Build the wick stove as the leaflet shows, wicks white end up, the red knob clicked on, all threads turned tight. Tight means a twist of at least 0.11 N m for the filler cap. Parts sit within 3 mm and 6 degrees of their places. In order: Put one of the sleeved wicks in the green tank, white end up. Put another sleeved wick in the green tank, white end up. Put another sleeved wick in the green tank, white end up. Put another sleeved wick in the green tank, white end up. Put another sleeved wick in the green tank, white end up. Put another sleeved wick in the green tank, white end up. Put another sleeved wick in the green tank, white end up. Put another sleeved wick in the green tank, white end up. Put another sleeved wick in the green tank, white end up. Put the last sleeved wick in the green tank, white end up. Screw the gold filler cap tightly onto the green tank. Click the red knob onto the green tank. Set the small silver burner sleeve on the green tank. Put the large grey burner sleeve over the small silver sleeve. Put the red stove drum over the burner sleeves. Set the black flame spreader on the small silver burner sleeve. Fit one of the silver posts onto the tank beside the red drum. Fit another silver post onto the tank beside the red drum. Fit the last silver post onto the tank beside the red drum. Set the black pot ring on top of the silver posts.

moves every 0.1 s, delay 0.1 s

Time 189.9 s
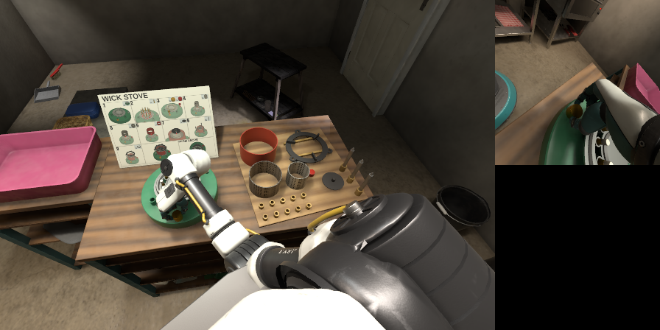C552 R436671333500600499411500454014t512527624i516567626m506545562r490543556l478541551e498624281 E461552

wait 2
Rt505512497i501487496
Rt501502500i500498500
Rt500498500i500502500
Rt500496500i500503500
Rt501492500i500507500m500499502r500499501l500499501
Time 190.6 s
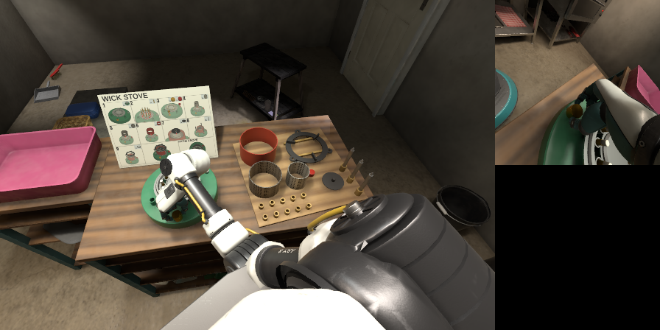C552 R436671333500600499412500452018t513524624i516570626m506545562r490543556l478541551e498624281 E461552

Ri500507499m500499506r500497503l501498503
R499498498t502496500r500498506l501498505
Ri499501500m500500506
R499496498t501500500m500500506
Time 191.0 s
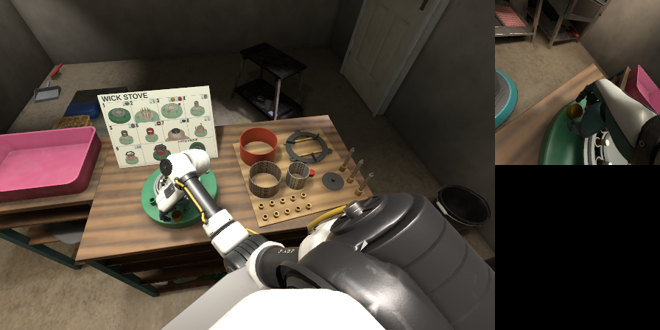C552 R436671333501600499412500453027t514518624i516576625m506544568r490540561l479539555e497624281 E461552

R500492499m500499505r500500502l500500502
R500487499r500500502
R500485499r500500502l500500502
R499487499r500500502
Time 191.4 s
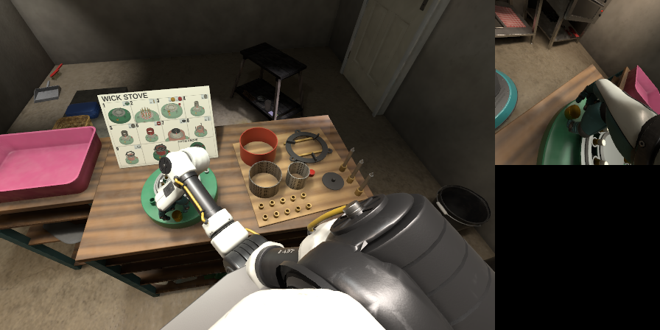C552 R436668333500600499412500453027t515518624i515576626m506543574r490540564l478539558e497624281 E461552

R499492499r500500502l501500502
hold
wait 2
Rt500498501i501503501m500500503
Rt500490502i501512501m499500516
